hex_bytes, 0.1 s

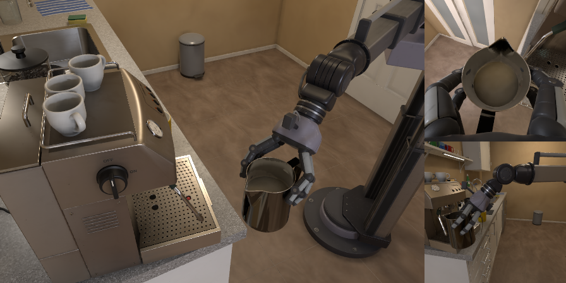R 126 488 445, -45 71 -54, -76 0 64, 87, tips 19 -50 146, 18 53 147, -18 55 147, -18 -52 147. Camera 708, 1 65 76, 100 -2 0

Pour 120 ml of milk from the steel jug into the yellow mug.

8008008008008008006C7800800800800800800800800800800800800
